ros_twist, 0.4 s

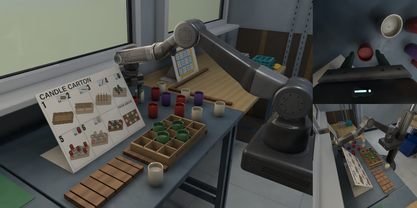R 796 -21 69, 0 0 -100, -49 -87 0, 65. Base. Camera -53 966 625, 53 -74 -41, -81 -58 1

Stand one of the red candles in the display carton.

twist: {linear: {x: -0.003, y: 0.000, z: -0.009}, angular: {x: 0.00, y: 0.00, z: 0.00}}
gripper: {position: 0.041}
cmd_vel: {linear: {x: 0.000, y: 0.000}, angular: {z: 0.000}}
